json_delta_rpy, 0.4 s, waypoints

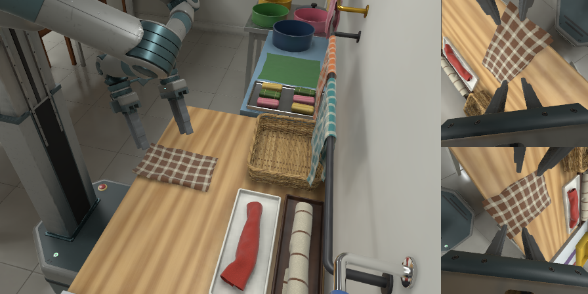R 345 -70 894, 42 -32 -85, 66 -55 52, 40. L 454 37 895, 40 -34 -85, -65 55 -53, 36. Base. Camera 766 -798 1616, -17 73 -67, 97 25 3

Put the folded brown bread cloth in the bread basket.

{"right": {"position": {"x": 0.9, "y": -34.7, "z": -4.5}, "rotation": {"roll": -2.7, "pitch": -5.0, "yaw": 17.6}, "grip": 0.35}, "left": {"position": {"x": -42.9, "y": -18.2, "z": -4.9}, "rotation": {"roll": -4.6, "pitch": -3.0, "yaw": 15.6}, "grip": 0.33}, "base": {"forward": 0.0, "left": -0.1, "turn_left": 0.0}}
